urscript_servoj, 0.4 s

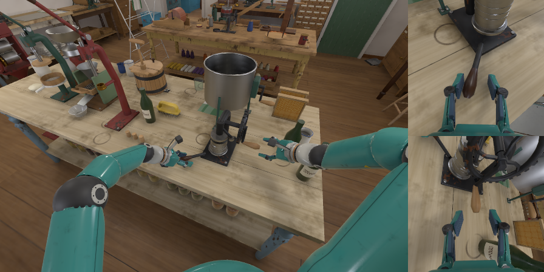R joints 45 12 123 89 30 -10, 476 -435 146, 78 14 -62, 57 -57 59, 54. L joints -15 69 67 40 35 83, 622 -134 32, 14 -70 -70, -98 -19 0, 50. Torso joints 499. Camera 136 -29 697, 65 -26 -72, -37 -93 0
servoj([0.7876, 0.2179, 2.1460, 1.5581, 0.5149, -0.1829]) # right
rq_move(111) # right
servoj([-0.2675, 1.2090, 1.1762, 0.6926, 0.6047, 1.4543]) # left
rq_move(123) # left
set_torso([0.499])

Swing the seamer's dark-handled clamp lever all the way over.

servoj([0.7885, 0.2179, 2.1457, 1.5574, 0.5156, -0.1825]) # right
servoj([-0.3327, 1.0971, 1.4971, 0.9951, 0.3941, 1.2187]) # left
rq_move(124) # left
